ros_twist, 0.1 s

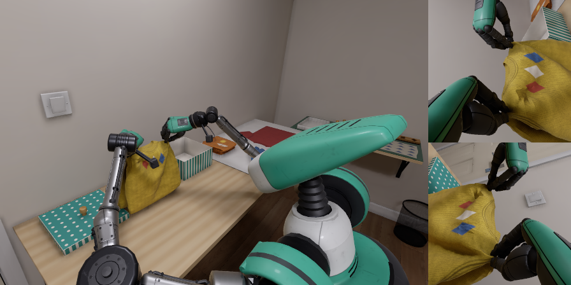R 737 -87 259, 65 0 -76, 36 88 31, 0, tips 16 38 124, 21 51 126, 5 50 126, -12 47 122, -27 49 110. L 737 100 261, 65 -1 -76, -35 88 -31, 0, tips 16 -41 124, 22 -53 127, 5 -50 125, -12 -46 122, -27 -49 110. Base. Camera 52 498 648, 55 -73 -41, -79 -61 5

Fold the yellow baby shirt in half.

right_twist: {linear: {x: -0.089, y: 0.002, z: -0.080}, angular: {x: 0.00, y: 0.00, z: 0.00}}
right_gripper: {position: 0.000}
right_thumb: {thumb_x: 0.000, thumb_y: 0.000, thumb_z: 0.000}
right_index: {index_x: 0.000, index_y: 0.000, index_z: 0.000}
right_middle: {middle_x: 0.000, middle_y: 0.000, middle_z: 0.000}
right_ring: {ring_x: 0.000, ring_y: 0.000, ring_z: 0.000}
right_little: {little_x: 0.000, little_y: 0.000, little_z: 0.000}
left_twist: {linear: {x: -0.093, y: -0.002, z: -0.083}, angular: {x: 0.00, y: 0.00, z: 0.00}}
left_gripper: {position: 0.000}
left_thumb: {thumb_x: 0.000, thumb_y: 0.000, thumb_z: 0.000}
left_index: {index_x: 0.000, index_y: 0.000, index_z: 0.000}
left_middle: {middle_x: 0.000, middle_y: 0.000, middle_z: 0.000}
left_ring: {ring_x: 0.000, ring_y: 0.000, ring_z: 0.000}
left_little: {little_x: 0.000, little_y: 0.000, little_z: 0.000}
cmd_vel: {linear: {x: 0.000, y: 0.000}, angular: {z: 0.00}}
